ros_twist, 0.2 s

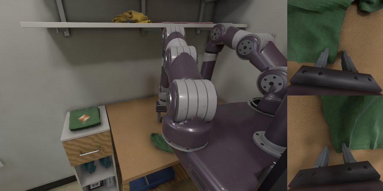R 391 -188 802, 0 0 -100, 17 99 0, 42. L 422 49 800, 0 0 -100, 37 93 0, 43. Base. Camera -170 399 1322, 83 -31 -46, -35 -94 0

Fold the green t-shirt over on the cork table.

right_twist: {linear: {x: -0.001, y: 0.000, z: -0.009}, angular: {x: 0.00, y: 0.00, z: 0.00}}
right_gripper: {position: 0.042}
left_twist: {linear: {x: 0.000, y: 0.000, z: -0.010}, angular: {x: 0.00, y: 0.00, z: 0.00}}
left_gripper: {position: 0.043}
cmd_vel: {linear: {x: 0.000, y: 0.000}, angular: {z: 0.00}}
